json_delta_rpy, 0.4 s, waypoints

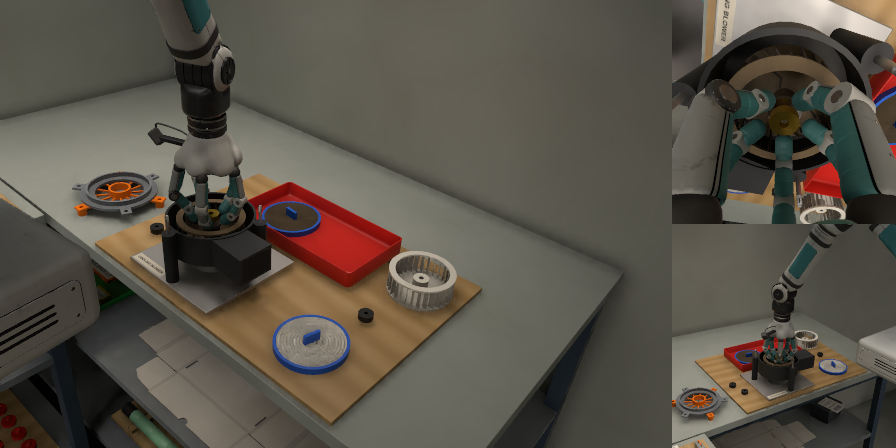R 541 151 116, 0 0 -100, 76 -65 0, 36, tips 0 -26 147, 24 -8 147, 15 21 146, -15 21 146, -25 -8 146. Base. Camera -59 -485 652, 71 46 -53, 58 -81 7

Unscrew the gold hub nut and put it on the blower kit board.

{"arm": {"rotation": {"roll": 0.1, "pitch": -0.3, "yaw": -48.3}, "thumb": {"thumb_x": 0.0, "thumb_y": -0.5, "thumb_z": -0.9}, "index": {"index_x": -0.2, "index_y": 0.2, "index_z": -0.8}, "middle": {"middle_x": 0.3, "middle_y": 0.5, "middle_z": -0.2}, "ring": {"ring_x": 0.1, "ring_y": -0.5, "ring_z": -0.2}, "little": {"little_x": 0.0, "little_y": -0.5, "little_z": -0.3}}, "base": {"forward": -0.4, "left": -0.3, "turn_left": 0.0}}
